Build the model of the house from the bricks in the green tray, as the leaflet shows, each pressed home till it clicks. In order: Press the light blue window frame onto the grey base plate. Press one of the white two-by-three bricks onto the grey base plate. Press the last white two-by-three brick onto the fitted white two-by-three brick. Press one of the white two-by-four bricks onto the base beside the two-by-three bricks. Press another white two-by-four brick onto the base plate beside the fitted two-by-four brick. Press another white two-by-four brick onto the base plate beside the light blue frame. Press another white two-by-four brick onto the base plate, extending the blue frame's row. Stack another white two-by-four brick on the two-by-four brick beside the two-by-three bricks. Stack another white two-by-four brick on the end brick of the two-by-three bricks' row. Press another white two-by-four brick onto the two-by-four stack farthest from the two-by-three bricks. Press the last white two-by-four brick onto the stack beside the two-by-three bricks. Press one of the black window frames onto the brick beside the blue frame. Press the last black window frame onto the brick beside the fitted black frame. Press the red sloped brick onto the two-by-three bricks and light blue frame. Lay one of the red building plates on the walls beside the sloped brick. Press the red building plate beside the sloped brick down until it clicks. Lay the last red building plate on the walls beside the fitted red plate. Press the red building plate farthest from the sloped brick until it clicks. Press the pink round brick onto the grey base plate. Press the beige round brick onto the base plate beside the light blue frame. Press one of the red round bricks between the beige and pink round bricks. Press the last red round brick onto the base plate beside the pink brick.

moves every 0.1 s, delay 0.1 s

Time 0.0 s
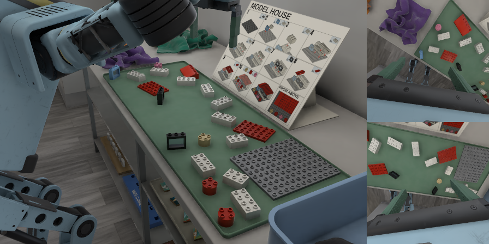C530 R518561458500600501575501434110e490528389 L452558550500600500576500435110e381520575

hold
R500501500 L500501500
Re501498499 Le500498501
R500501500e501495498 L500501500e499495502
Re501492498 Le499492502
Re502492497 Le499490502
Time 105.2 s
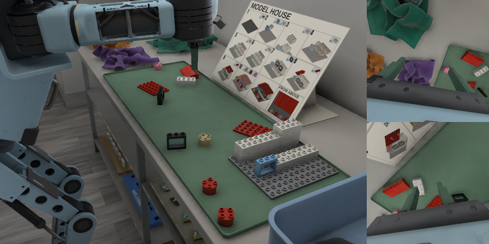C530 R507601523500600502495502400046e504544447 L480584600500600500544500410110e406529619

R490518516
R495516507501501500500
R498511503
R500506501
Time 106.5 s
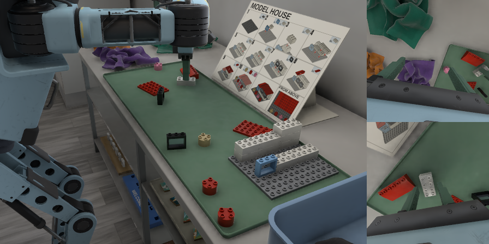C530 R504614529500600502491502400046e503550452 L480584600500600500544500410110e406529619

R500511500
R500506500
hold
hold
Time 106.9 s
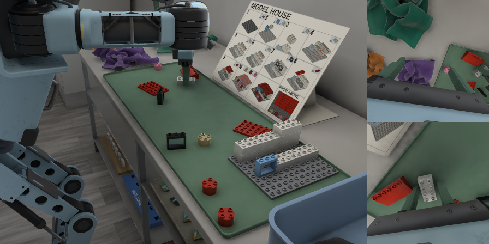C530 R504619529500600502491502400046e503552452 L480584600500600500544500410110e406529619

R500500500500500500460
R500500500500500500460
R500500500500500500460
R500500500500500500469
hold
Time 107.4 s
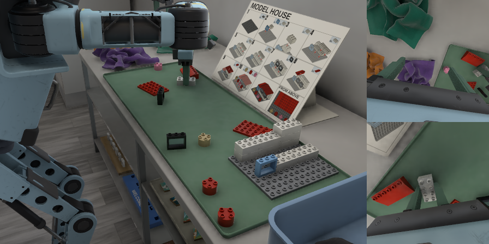C530 R504619529500600502491502400030e503552452 L480584600500600500544500410110e406529619

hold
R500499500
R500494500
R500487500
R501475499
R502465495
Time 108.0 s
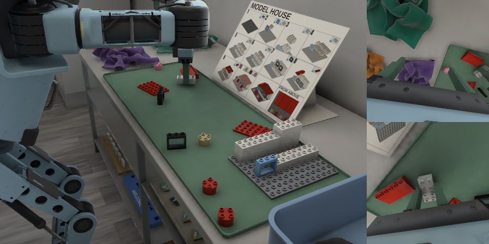C530 R504615529500600502491502400030e503550451 L480584600500600500544500410110e406529619

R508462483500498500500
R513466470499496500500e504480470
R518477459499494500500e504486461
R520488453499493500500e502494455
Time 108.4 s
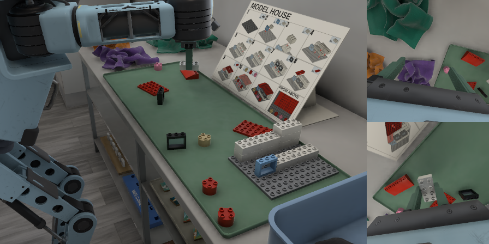C530 R508599520501600502496502400031e505542439 L480585600500600500544500410110e406530619

R521495451500493501500e499497452
R522498451500493501500
R521501450499492500500
R521500451499492500500
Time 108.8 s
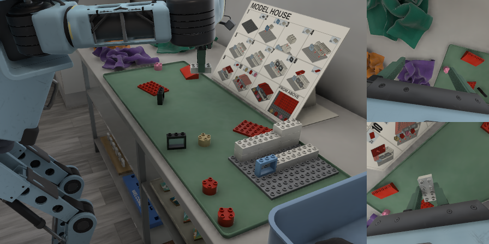C530 R517597498500600502507502400030e503542419 L480584600500600500544500410110e406529619

R522498451499493500500
R521499451500493500500
R521499450500493500500e487499464
R521499451499493500500
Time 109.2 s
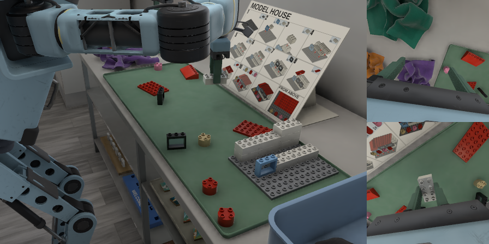C530 R526597476500600502518502402030e498543401 L480584600500600500544500410110e406529619

R522498451499493500500
R522498451500493500500
R521499450500493500500
R521500450499493500500
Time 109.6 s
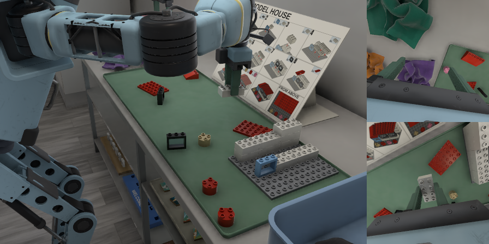C530 R535596455500600502528502404030e491544389 L480584600500600500544500410110e406529619

R521500451499492500500
R521500452499492500500e487499483
R519503456500494500500
R516508463500495499500
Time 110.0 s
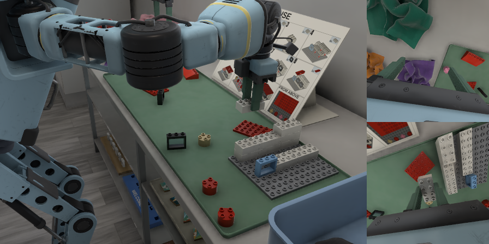C530 R544596434500600502539502408030e486545381 L480584600500600500544500410110e406529619

R512514472499496500500
R508516482499497500500
R504514491
R501510496
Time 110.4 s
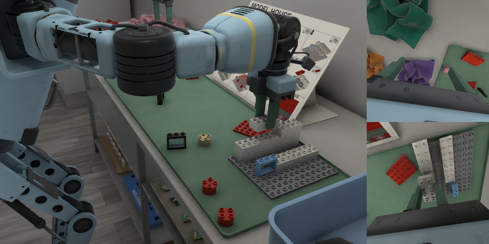C530 R549602423500600501544501410030e485547380 L480584600500600500544500410110e406529619

hold
hold
hold
hold
hold
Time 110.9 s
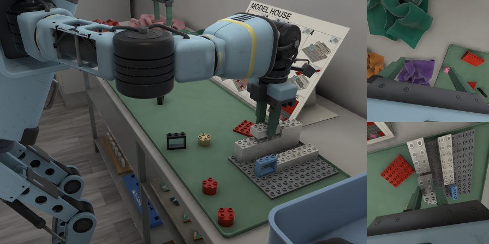C530 R549604422500600501544501410030e485547379 L480584600500600500544500410110e406529619

R503503501
R505506502501499500500
R504507502
R502506501
R500504502
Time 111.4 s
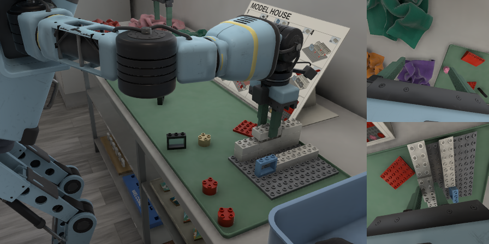C530 R550606423500600502544502410030e486548381 L480584600500600500544500410110e406529619

R500501502
R501501501500500500500
R501501499
R501505500
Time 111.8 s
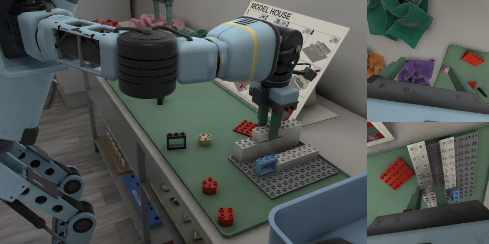C530 R550606423500600502544502410030e486548381 L480584600500600500544500410110e406529619

R500509500
R500513501
R500517501
hold
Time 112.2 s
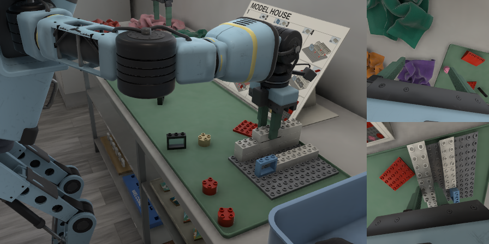C530 R551607423501600502544501410030e486548381 L479584600500600500544500410110e406529619

hold
R500508500
R500503500
R500502500
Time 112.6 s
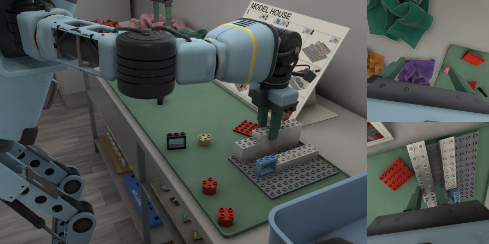C530 R551607423501600502544501410030e486549381 L479584600500600500544500410110e406529619

hold
R500501501
hold
R500501501500500501532
hold
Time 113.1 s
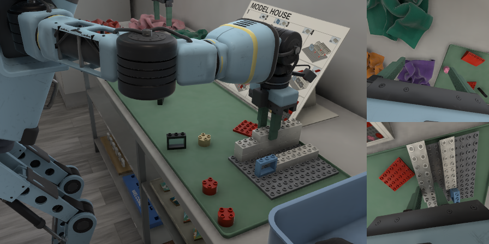C530 R551607423501600502544501410030e486549381 L480584600500600500544500410110e406529619

R500499500
R500494500500500500500
R498488500500499500500
R490481500500494500500
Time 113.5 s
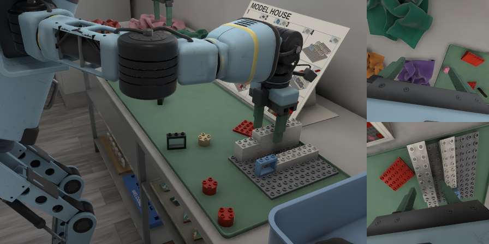C530 R551606423500600502544502410062e486548381 L480584600500600500544500410110e406529619

R480477501500487500500
R466483503500477500500
R453491504500469500500
R447498504500466500500
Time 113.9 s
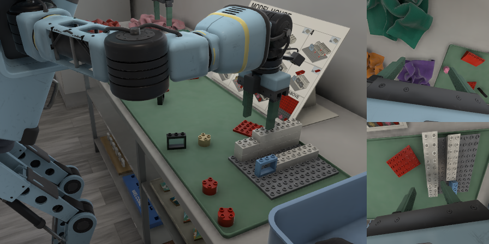C530 R539598424501600502566501425062e478547373 L480584600500600500544500410110e406529619

R446501504500465500500
R447502504500465500500
R447503505500465501500
R451505504500468501500
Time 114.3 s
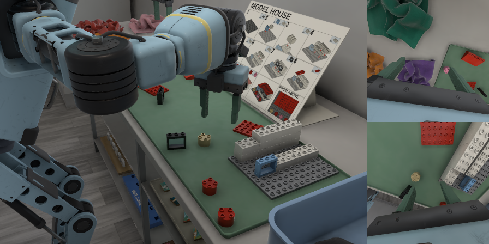C530 R519598426501600502592499462062e469547366 L480584600500600500544500410110e406529619

R457506504500472500500e481504488
R466509503500478500500e485505492
R476511502500484501500e490504495
R486510501500491501500e494501497
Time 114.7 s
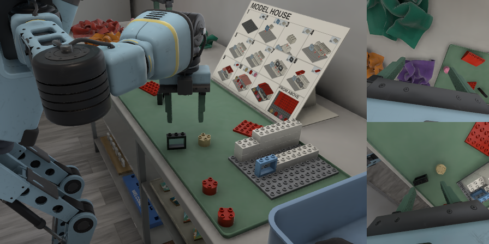C530 R500601428501600502600499503062e461549360 L479585600500600500544500410110e406530619

R494509500500496501500e498501499
R498505500e499500500
R500502500e500500500
R500500500500500500500e500500500
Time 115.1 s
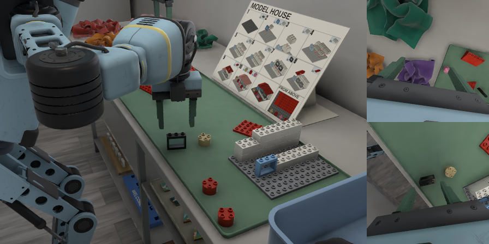C530 R496604428500600502599499512062e459549360 L480584600500600500544500410110e406530619

Re500500500
hold
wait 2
R500506502
R499511503
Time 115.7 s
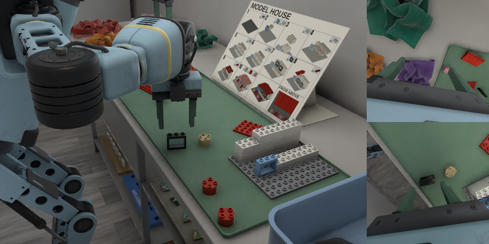C530 R496605428500600502599499512062e460549360 L480584600500600500544500410110e406530619

R499516502500499500500
R499519501
R500517501
R500513500
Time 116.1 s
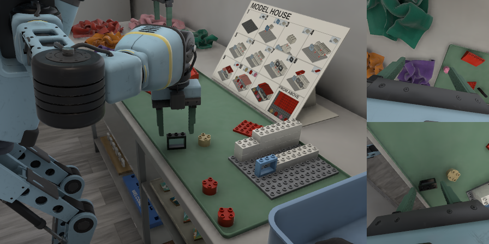C530 R496612429500600501599500512062e461550360 L480584600500600500544500410110e406530619

R500507500
hold
hold
R500500500500500500460
R500500500500500500460
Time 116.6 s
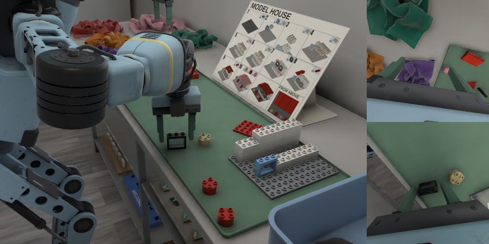C530 R496614429500600502599499512062e461550360 L480584600500600500544500410110e406530619

R500500500500500500460
R500500500500500500460
R500500500500500500490
R500500500500500500490
R500499500500500500490
R500494500
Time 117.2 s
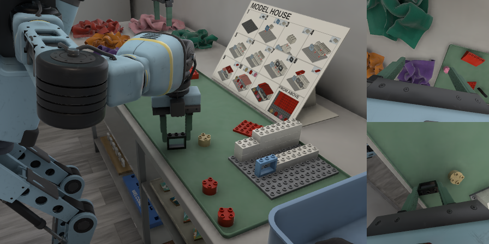C530 R496614429500600502599499512047e461550360 L480584600500600500544500410110e406530619

R500486500
R502474499
R506464498
R519462494500498500500
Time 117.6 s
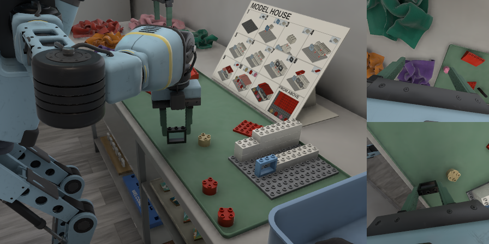C530 R496608429501600502599499513047e460549360 L480584600500600500544500410110e406530619

R533466490500495500500
R544478487499493500500
R549489485499493500500
R551496483499493500500
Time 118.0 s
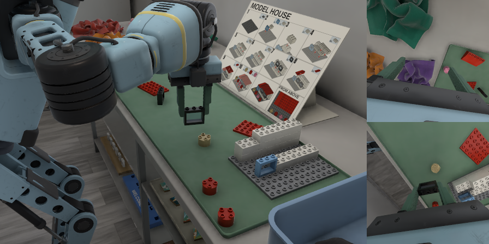C530 R512594424500600502598499520047e466548363 L480584600500600500544500410110e406530619

R553498483500492500500
R553499483500492499500
R553500483499492499500e523497517
R552501483499492499500
